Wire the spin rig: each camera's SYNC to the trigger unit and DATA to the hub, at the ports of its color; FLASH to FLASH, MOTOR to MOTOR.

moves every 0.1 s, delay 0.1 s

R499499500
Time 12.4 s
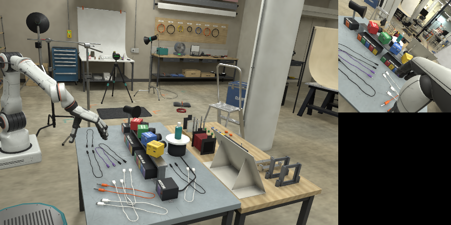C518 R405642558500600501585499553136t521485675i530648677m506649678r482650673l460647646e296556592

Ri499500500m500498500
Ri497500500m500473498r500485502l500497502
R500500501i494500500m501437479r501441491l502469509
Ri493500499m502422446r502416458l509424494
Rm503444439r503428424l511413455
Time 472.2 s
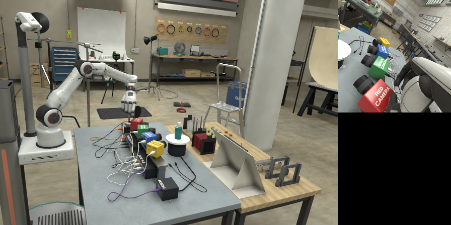C518 R452653679506599486511485402010t524544654i525589657m509562605r486557594l470555585e372565648

R530492471501482500500
R530492471502482500500
R529492471502482500500
R530492471501482500500
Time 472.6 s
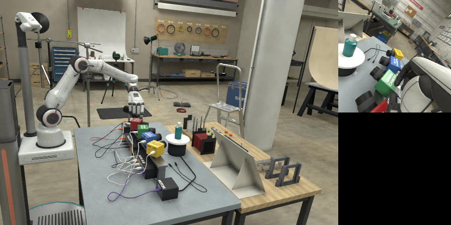C518 R465651667507599490537488408010t524544654i525589657m509562605r486557594l470555585e368559638

R530493471501482500500
R531493471501482500500
R530492471501482500500
R530492471501482500500
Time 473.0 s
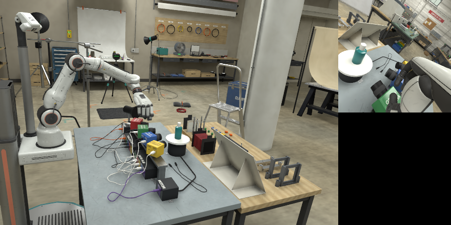C518 R478648654507600494561491421010t524544654i525589657m509562605r486557594l470555585e366555629

R530492471501482500500
R531492471501482500500
R530492471501482500500
R530492471501483500500
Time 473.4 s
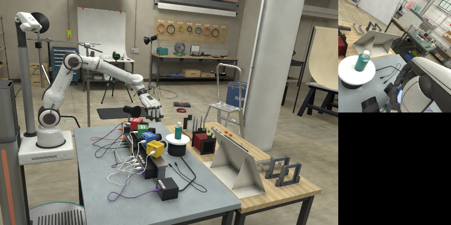C518 R491646642506600497581493441010t524544654i525589657m509562605r486557594l470555585e366553621

R531492471501483500500
R531493471501482500500
R531493471500482500500
R531492470500482500500
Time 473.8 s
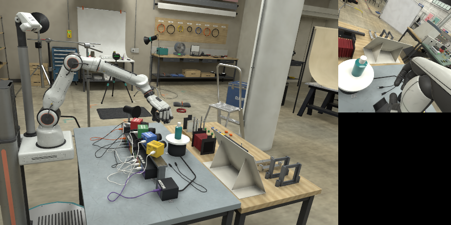C518 R504643630504600500593496465010t524544654i525589657m509562605r486557594l470555585e371555616

R531492471501482501500
R532491470501482500500
R531493471500482500500
R531493471500482500500
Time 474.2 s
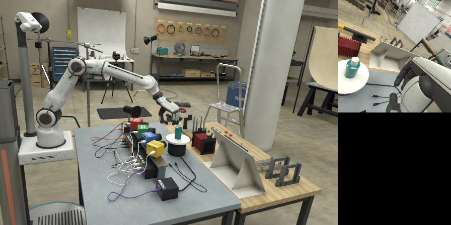C518 R518640617502600500600498492010t524544654i525589657m509562605r486557594l470555585e381560610

R531493473500482501500
R530496474501483501500
R524510478503486501500
R516525484506490502500
